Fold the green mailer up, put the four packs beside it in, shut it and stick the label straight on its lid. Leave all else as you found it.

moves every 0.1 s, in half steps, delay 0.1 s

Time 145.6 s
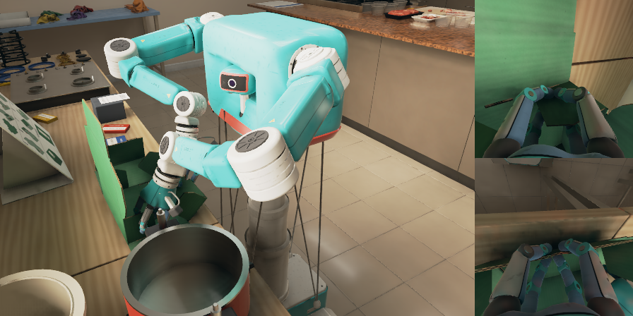C530 R454642469483592465476462411008t500486624i519500624m500507624r486500627e411571531 L440646423457588479482469407004t500510622i508500621m500492622r493500623e506577381

Rt500511494i484500492m500486490r520500487
R502504502t500515491i478500488m500480485r526500482 L500512498
Rt500514492m500480486
Rt500513493i481500490m500480487
Rr525500484
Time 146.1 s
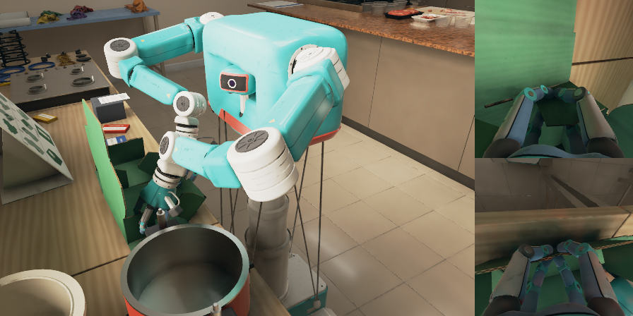C530 R454642468482592464476461411005t500489622i516500622m500507623r488500625e411571531 L440646423457588479482469407004t500509622i509500621m500492622r493500623e506577381

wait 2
R502504502504498494500 Lt500495497i492500496m500509496r510500495
R498504500505498492500 Lt500490495i486500492m500515492r516500490
R494500498507498489500 Lt500489493i483500490m500518489r519500488
R490496495509498487500
R488496495509498487500
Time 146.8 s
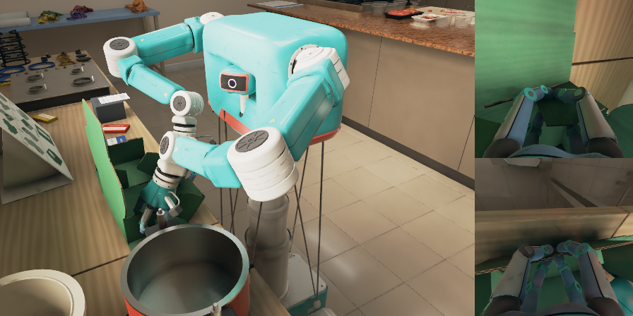C530 R453641468486593466476463410004t500489622i515500622m500507623r489500624e410570532 L440646423457588479482469407003t500509621i508500621m500492622r493500622e506577381

R485494493507498487500
R479492490509496487500r521500486
R477490486509496485500
R479488482507498487500
R479490482505498488500
